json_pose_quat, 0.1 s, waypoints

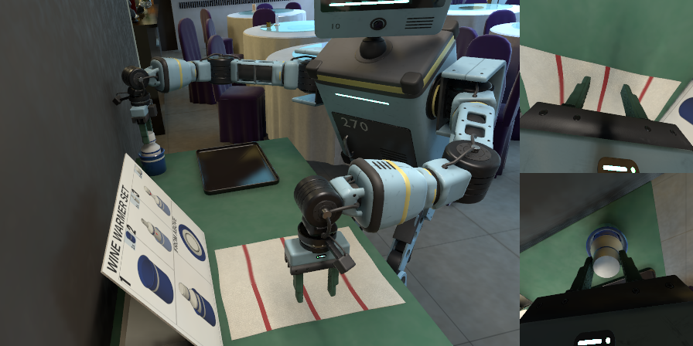R 520 -619 133, -1 0 -100, -70 -72 0, 45. L 658 219 59, 1 -1 -100, 84 -54 1, 56. Base. Camera 1119 570 621, -61 -65 -46, -71 71 -6
{"right": {"position": [0.520, -0.619, 0.133], "rotation": [0.000, 0.926, -0.376, -0.004], "gripper": 0.045}, "left": {"position": [0.658, 0.219, 0.059], "rotation": [0.004, 0.878, 0.478, 0.002], "gripper": 0.056}, "base": [0.000, 0.000, 0.000]}

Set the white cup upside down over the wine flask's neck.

{"right": {"position": [0.520, -0.619, 0.132], "rotation": [0.000, 0.927, -0.376, -0.005], "gripper": 0.041}, "left": {"position": [0.658, 0.220, 0.059], "rotation": [0.004, 0.878, 0.478, 0.004]}, "base": [0.001, 0.000, 0.000]}
